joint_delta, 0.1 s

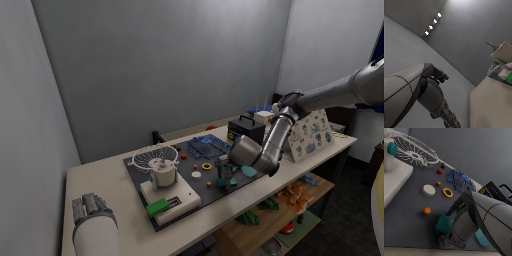R joints 48 49 -92 127 19 -101 134, 490 -200 25, 0 0 -100, 79 -61 0, 36, tips 13 14 134, 16 86 135, 7 47 75, -11 43 67. L joints -15 18 -15 125 -13 -18 14, 544 256 157, 81 -3 -59, -56 29 -78, 104, tips 9 10 133, 25 -112 135, 7 -113 135, -11 -113 131. Torso joints 761. Base. Camera 210 315 507, 60 -69 -39, -76 -65 -1

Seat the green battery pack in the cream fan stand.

R516507498517515492506498t500502500i500500500m500501503r500500503 Lm500500500 B500500500
